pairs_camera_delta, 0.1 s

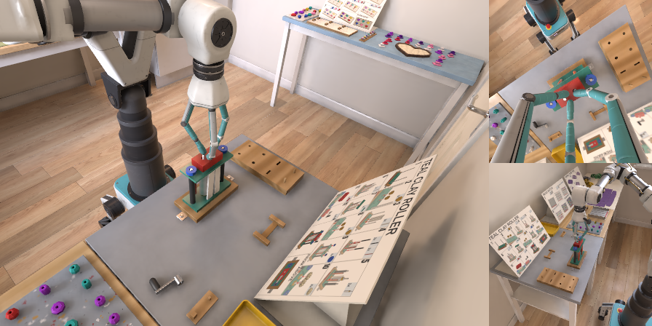R -89 -29 685, -10 72 69, 97 21 -8, 12, tips 0 -10 200, 11 7 199, -12 7 199. Base. Camera 637, 10 -72 -69

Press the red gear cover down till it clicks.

position x=+0 y=+0 z=+1 rotation rx=+0.3 ry=-1.8 rz=-1.7 grip=-8 thumb thumb_x=+0 thumb_y=+5 thumb_z=+0 index index_x=-4 index_y=-2 index_z=+0 middle middle_x=+4 middle_y=-2 middle_z=+0
